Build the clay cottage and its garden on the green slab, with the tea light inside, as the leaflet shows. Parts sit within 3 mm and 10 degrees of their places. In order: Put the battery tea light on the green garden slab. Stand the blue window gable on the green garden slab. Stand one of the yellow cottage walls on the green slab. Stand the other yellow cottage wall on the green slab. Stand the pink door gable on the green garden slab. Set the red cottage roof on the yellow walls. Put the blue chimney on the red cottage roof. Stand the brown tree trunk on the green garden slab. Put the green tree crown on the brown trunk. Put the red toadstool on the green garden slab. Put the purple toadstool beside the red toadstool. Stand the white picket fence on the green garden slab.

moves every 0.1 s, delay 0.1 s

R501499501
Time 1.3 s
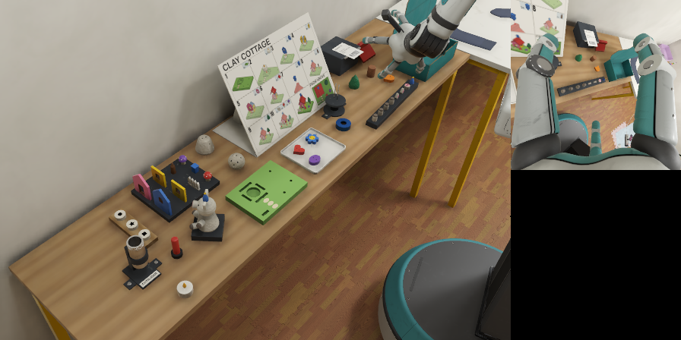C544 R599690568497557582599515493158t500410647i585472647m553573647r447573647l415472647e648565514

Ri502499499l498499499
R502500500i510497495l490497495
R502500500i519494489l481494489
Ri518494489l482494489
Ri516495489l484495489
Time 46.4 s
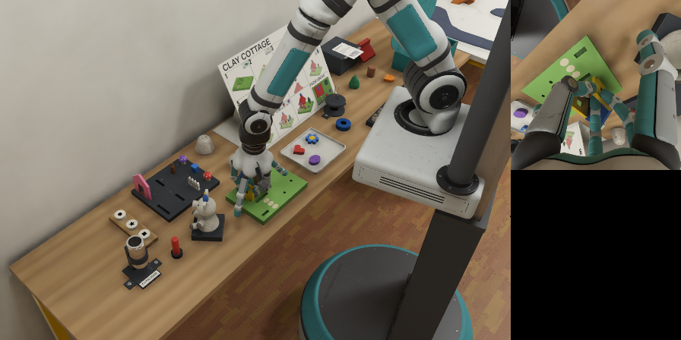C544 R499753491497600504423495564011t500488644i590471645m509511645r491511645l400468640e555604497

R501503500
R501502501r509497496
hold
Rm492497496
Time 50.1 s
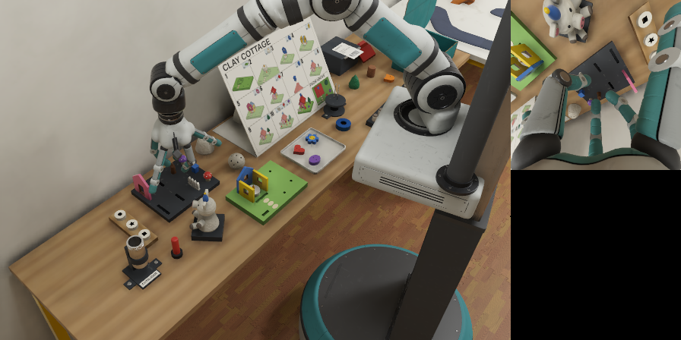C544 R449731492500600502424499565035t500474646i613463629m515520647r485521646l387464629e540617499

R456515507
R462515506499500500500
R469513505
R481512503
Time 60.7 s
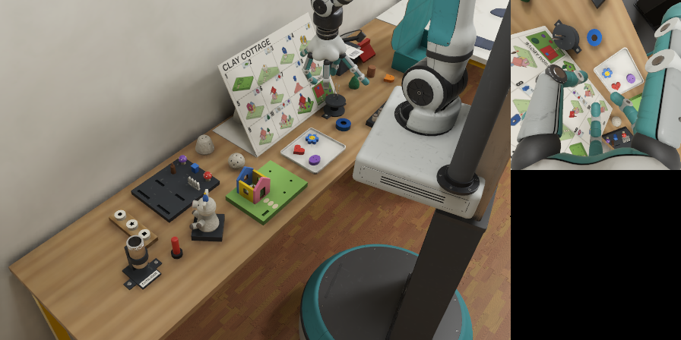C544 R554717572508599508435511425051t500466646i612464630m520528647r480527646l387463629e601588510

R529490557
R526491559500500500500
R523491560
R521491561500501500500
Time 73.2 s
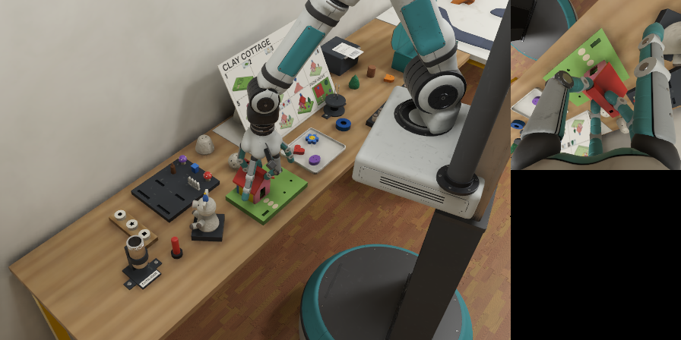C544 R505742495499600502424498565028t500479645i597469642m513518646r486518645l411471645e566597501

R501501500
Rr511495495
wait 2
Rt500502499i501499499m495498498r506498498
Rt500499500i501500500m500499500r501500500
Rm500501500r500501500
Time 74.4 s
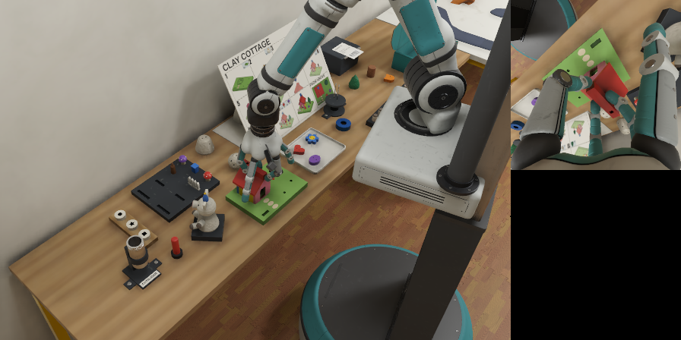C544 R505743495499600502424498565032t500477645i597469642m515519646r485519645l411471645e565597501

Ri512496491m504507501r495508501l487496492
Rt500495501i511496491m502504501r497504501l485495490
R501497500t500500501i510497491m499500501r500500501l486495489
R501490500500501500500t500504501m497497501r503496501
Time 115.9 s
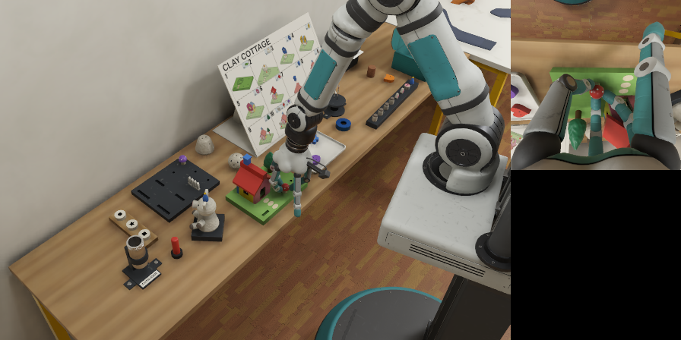C544 R522760500486599500401486503019t500483646i597468642m511515646r490514647l411471645e567604481

R501501500
hold
hold
Rt500505497i501500499m497496498r503496498
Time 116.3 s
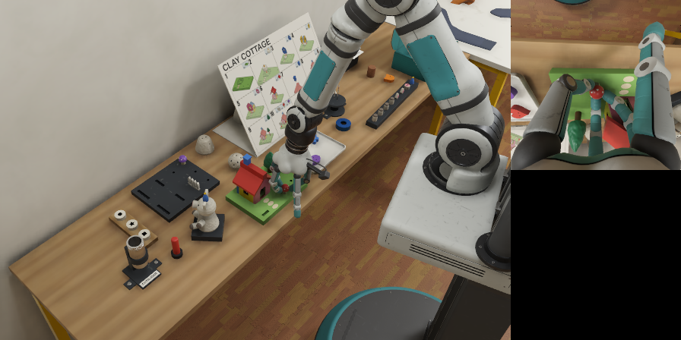C544 R522761500486599500401486503019t500483646i598468642m511515646r490514647l411471645e566605481

R501500500t500499500i501500500m500499500r500499500
Rm500501500r500501500
Rm501501500r500501500
Rt500499500r499501500
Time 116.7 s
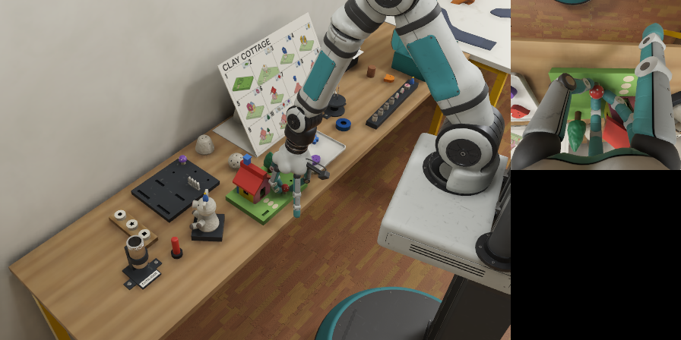C544 R522761500486599500401486503021t500481646i597469642m511516647r490514647l411471645e566605481

Rm501501500r499501500l498499499
Rt500495500m503504499r497504499l497499499
Rt500495500i508497494r497504499l487496493
Ri510497492m502502500l484495490
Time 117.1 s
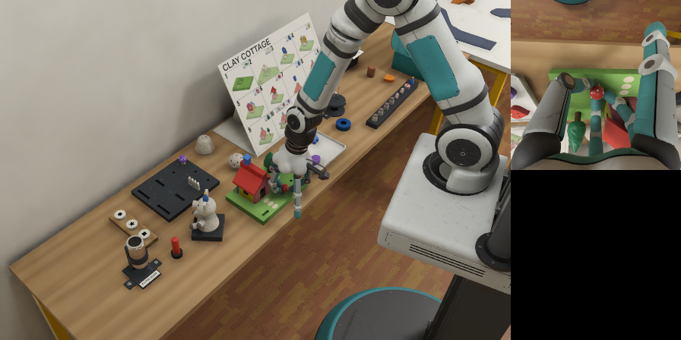C544 R522761500486599500401486503025t500480646i598468641m512518647r488516647l409471645e566605481

R501497501t500499500i509497493l485495489
R501489501t500497500i509497493m501501500r498503500
R501479501m501501500l493498494
R498465504500501500500i504498496
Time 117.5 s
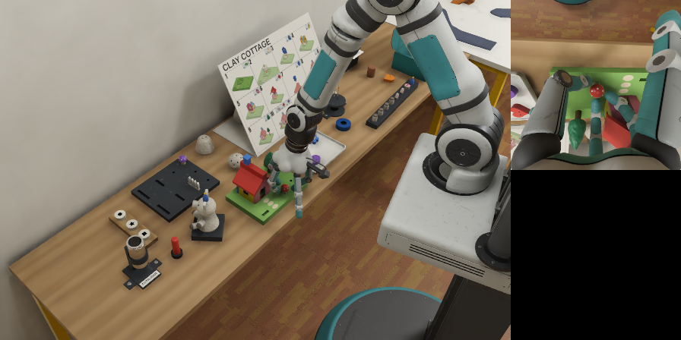C544 R522759500486599500401486503032t500476646i608465633m515520646r486520646l395466636e568604481

R494455509499503499500i502499498l494498495
R487452519499506499500
R479455529499509498500i503499497l496498496
R469465535498513498500i501500499
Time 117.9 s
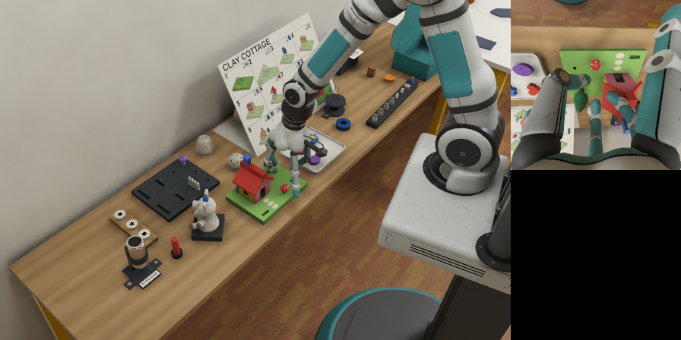C544 R519741504487599501401487508036t500473646i611464630m515521646r485522646l389464631e579596475

R460477536497517497500
R451491530497521496500i501500499
R445501522498523496500i502499498
R442508515499523497500
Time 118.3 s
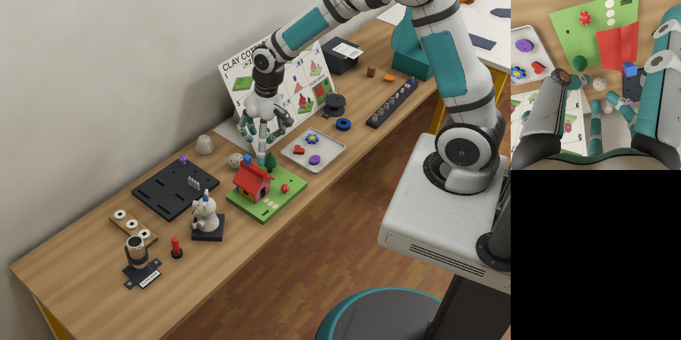C544 R501730519492600499406493533036t500473646i611464631m515521646r485522647l387463629e572601480

R442512511499522497500
R443516510500519498500i501500499
R444519511500515499500
R448521510500510499500
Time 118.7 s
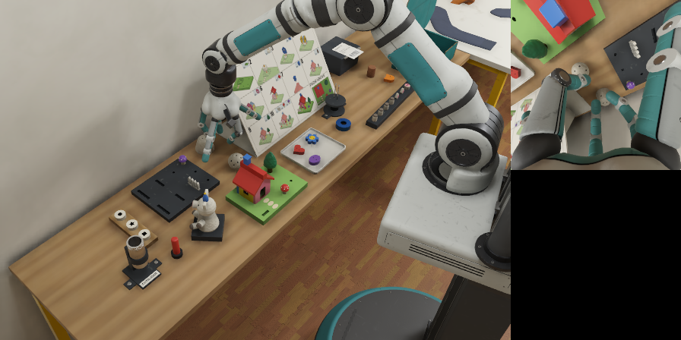C544 R475736524498600500422499562036t500473646i613463629m515521646r485522647l387463629e553618486

R452522510500507500500
R460520509500504501500i502499498
R467518508501503501500
R479515505
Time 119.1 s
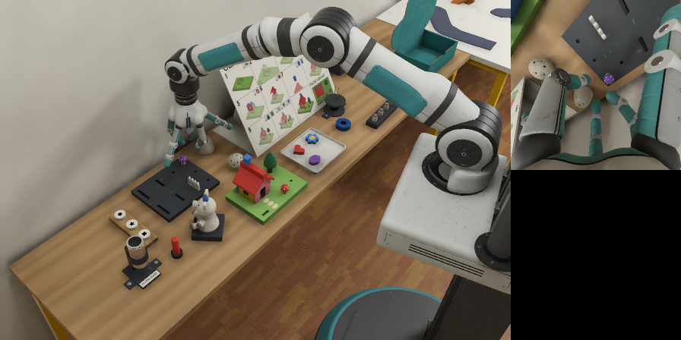C544 R454746528501600499430501571036t500473646i611464631m515521646r485522647l387463629e539641490

R492512502i501500499
R499506502
R501502501
hold
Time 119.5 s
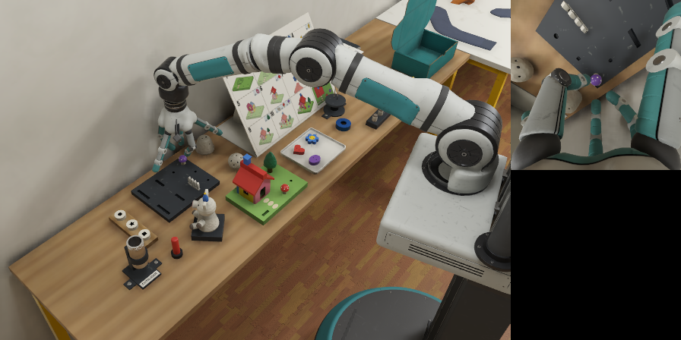C544 R448751529500600500431500573036t500473646i612464630m515521646r485522647l387463629e535652491

hold
hold
Ri502499498
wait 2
R501508500
R502518500t500501500m499499500r501499500
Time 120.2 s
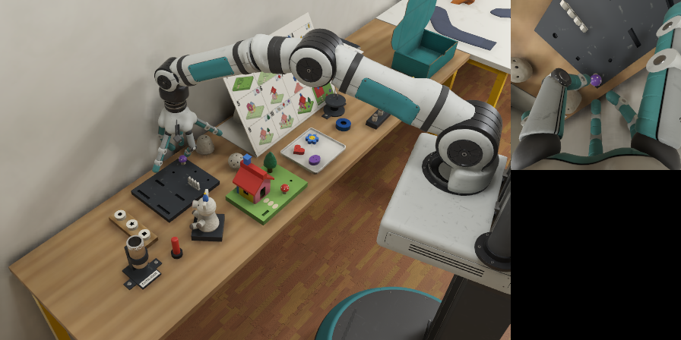C544 R447752529500600500431500572036t500473646i613463629m515521646r485522647l387463629e535652491

R502522501499500500500t500504500m497496500r503496500
R501518501
R501510501t500504500m497496500r503496500
R502502500t500504500m497496500r503496500
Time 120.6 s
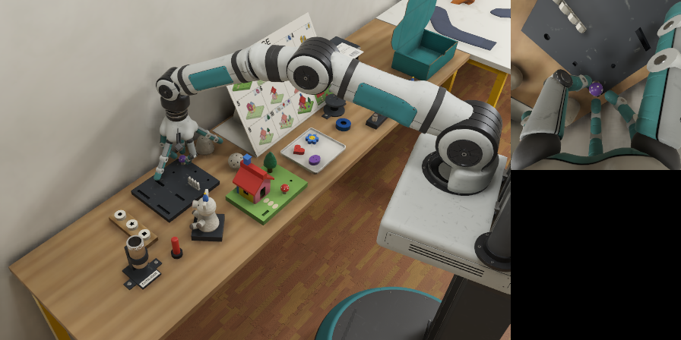C544 R447760529500600499431501573030t500476646i613463629m513518647r486519647l387463629e534658492

Rt500504500m497496500r503496500
Rt500504500m497496500r503496500
Rt500504500m497496500r503495500
Rt500502499m499498499r501498499
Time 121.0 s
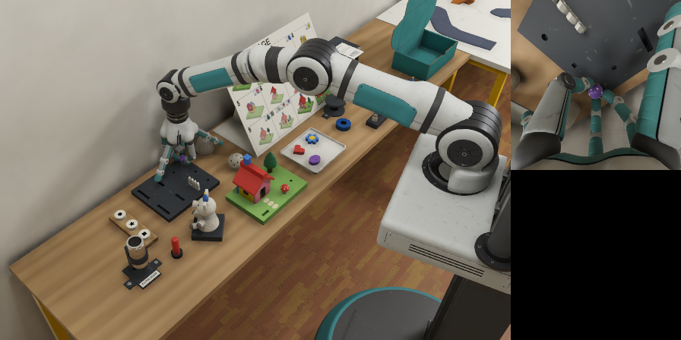C544 R448761529500600500431500572021t500480647i613463629m511515647r489515647l387463629e534658492

Rt500505497i498501502m497495497r503495497l502501502
R502493500t500509494i495502505m494492494r505493494l505502505
R504485499500499500500t500510494i493502506r506492494l506502505
R511478496500495500500i493502506l506502505
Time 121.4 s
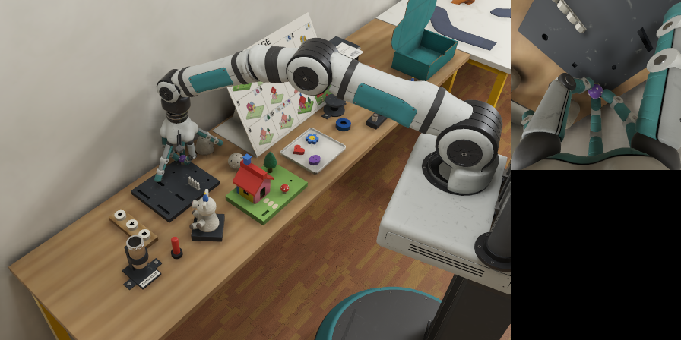C544 R448760529500600500431500572019t500481646i612464630m510513647r490514647l388464630e534657492

R519473493500491500500i494502505l506502505
R529465489500487500500i494502505r505493496l506502505
R536460486500483500500i494502505l506502505
R541459485500480500500i496501503l506502504
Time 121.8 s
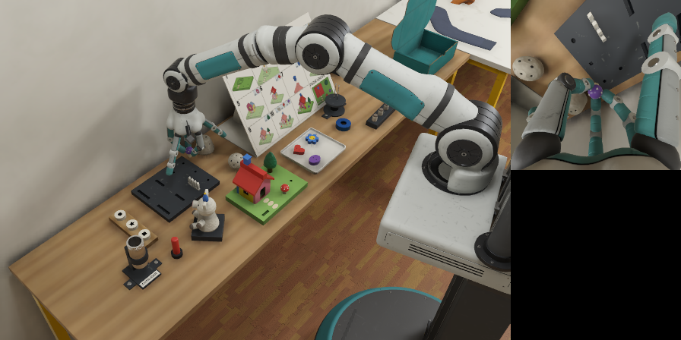C544 R455749526500600500422500563018t500482646i604466637m510513646r490514646l395466636e539639490

R545461486500479500500l503501502
R549465488500477499500
R552470491500474499500l503501502
R556479495499472499500
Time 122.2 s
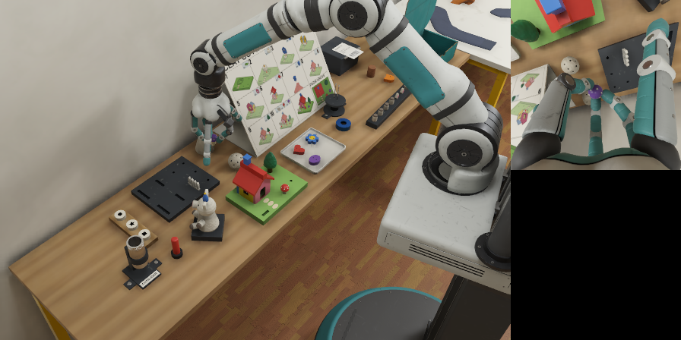C544 R475732520499600500406499534018t500482646i600467640m510513646r490514646l401468640e554615484

R559489497499470499500
R558504497500467499500
R555517494500464499500
R549530490500463499500
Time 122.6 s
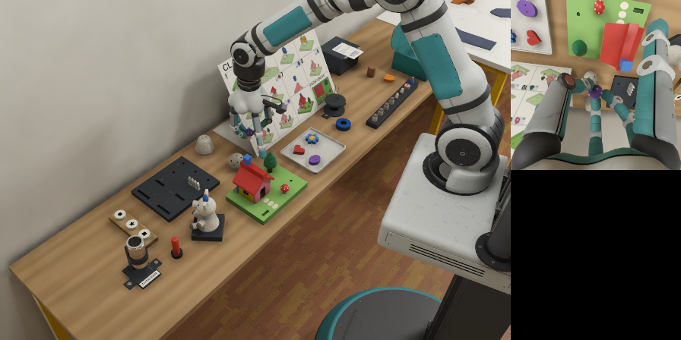C544 R500728519499600500401499488018t500482646i600467640m510513646r490514646l404469642e570602480

R543538489500463500500
R537540488500466500500
R532538489500470500500
R525530491500477500500
